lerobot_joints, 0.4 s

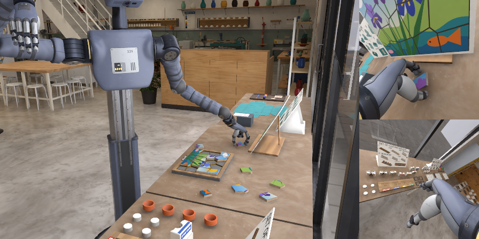R joints 109 69 -67 108 -94 98 -142, 479 -339 639, 0 0 -100, 100 0 0, 96, tips 15 -12 123, 21 106 124, 4 106 125, -13 107 122, -28 104 102. L joints -43 19 44 80 13 -37 55, 57 672 15, 0 0 -100, -10 -100 0, 57, tips 15 -11 125, 24 -83 126, 6 -83 125, -10 -40 66, -21 -39 60. Torso joints 914. Camera 1532 -256 696, -90 33 -29, 35 94 -1
{"right_j1.pos": 109.3, "right_j2.pos": 68.9, "right_j3.pos": -67.0, "right_j4.pos": 108.0, "right_j5.pos": -94.0, "right_j6.pos": 98.1, "right_j7.pos": -142.4, "right_grip.pos": 100, "right_thumb_x.pos": 15.0, "right_thumb_y.pos": -12.0, "right_thumb_z.pos": 123.1, "right_index_x.pos": 21.1, "right_index_y.pos": 105.6, "right_index_z.pos": 124.2, "right_middle_x.pos": 4.0, "right_middle_y.pos": 106.3, "right_middle_z.pos": 125.3, "right_ring_x.pos": -12.5, "right_ring_y.pos": 106.7, "right_ring_z.pos": 121.6, "right_little_x.pos": -28.1, "right_little_y.pos": 104.4, "right_little_z.pos": 102.2, "left_j1.pos": -42.7, "left_j2.pos": 19.4, "left_j3.pos": 44.0, "left_j4.pos": 79.7, "left_j5.pos": 12.9, "left_j6.pos": -36.5, "left_j7.pos": 55.0, "left_grip.pos": 59, "left_thumb_x.pos": 15.1, "left_thumb_y.pos": -10.9, "left_thumb_z.pos": 124.6, "left_index_x.pos": 23.9, "left_index_y.pos": -82.8, "left_index_z.pos": 125.7, "left_middle_x.pos": 6.4, "left_middle_y.pos": -82.6, "left_middle_z.pos": 125.5, "left_ring_x.pos": -9.8, "left_ring_y.pos": -40.2, "left_ring_z.pos": 66.0, "left_little_x.pos": -21.2, "left_little_y.pos": -39.2, "left_little_z.pos": 59.6, "t1.pos": 913.6}

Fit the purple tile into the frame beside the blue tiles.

{"right_j1.pos": 109.3, "right_j2.pos": 68.8, "right_j3.pos": -67.0, "right_j4.pos": 108.0, "right_j5.pos": -94.0, "right_j6.pos": 98.1, "right_j7.pos": -142.4, "right_grip.pos": 100, "right_thumb_x.pos": 14.9, "right_thumb_y.pos": -12.0, "right_thumb_z.pos": 123.1, "right_index_x.pos": 21.1, "right_index_y.pos": 105.6, "right_index_z.pos": 124.3, "right_middle_x.pos": 3.9, "right_middle_y.pos": 106.3, "right_middle_z.pos": 125.3, "right_ring_x.pos": -12.6, "right_ring_y.pos": 106.7, "right_ring_z.pos": 121.6, "right_little_x.pos": -28.2, "right_little_y.pos": 104.3, "right_little_z.pos": 102.2, "left_j1.pos": -42.5, "left_j2.pos": 19.3, "left_j3.pos": 43.9, "left_j4.pos": 79.6, "left_j5.pos": 12.7, "left_j6.pos": -36.4, "left_j7.pos": 55.0, "left_grip.pos": 45, "left_thumb_x.pos": 15.1, "left_thumb_y.pos": -20.9, "left_thumb_z.pos": 124.6, "left_index_x.pos": 23.9, "left_index_y.pos": -74.7, "left_index_z.pos": 125.7, "left_middle_x.pos": 6.4, "left_middle_y.pos": -74.8, "left_middle_z.pos": 125.4, "left_ring_x.pos": -9.8, "left_ring_y.pos": -40.1, "left_ring_z.pos": 65.9, "left_little_x.pos": -20.7, "left_little_y.pos": -39.1, "left_little_z.pos": 59.0, "t1.pos": 913.6}
